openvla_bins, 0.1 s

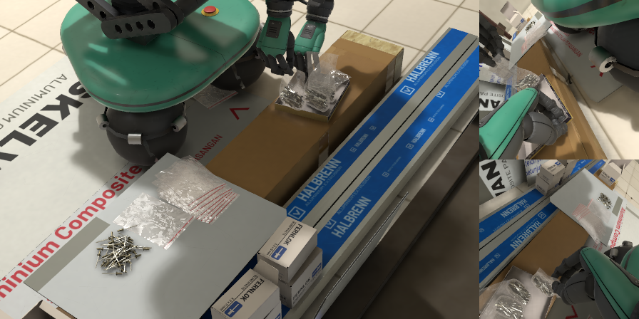R 121 -225 1696, 32 53 78, -45 81 -37, 0, tips 15 43 123, 22 58 127, 4 54 125, -13 48 122, -27 50 109. L 179 -244 1890, 16 71 68, 56 -64 54, 0, tips 16 -40 124, 21 -53 125, 4 -51 125, -13 -49 121, -28 -49 110. Camera 1255, -6 -72 -69

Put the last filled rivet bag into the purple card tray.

129 131 134 128 128 128 0 128 128 128 128 128 128 128 128 128 128 128 128 128 128 128 128 128 128 128 128 128 0 128 128 128 128 128 128 128 128 128 128 128 128 128 128 128
